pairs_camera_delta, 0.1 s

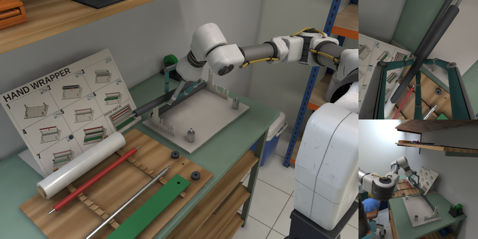R -30 -83 1097, -39 46 80, 64 76 -13, 32, tips 0 -20 198, 19 13 200, -21 12 200. Base. Camera 1616, 1 -79 -62

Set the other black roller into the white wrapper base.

position x=+38 y=-38 z=+49 rotation rx=-0.1 ry=+0.5 rz=+0.1 grip=-15 thumb thumb_x=+0 thumb_y=+13 thumb_z=-4 index index_x=-5 index_y=-12 index_z=-3 middle middle_x=+5 middle_y=-11 middle_z=-3
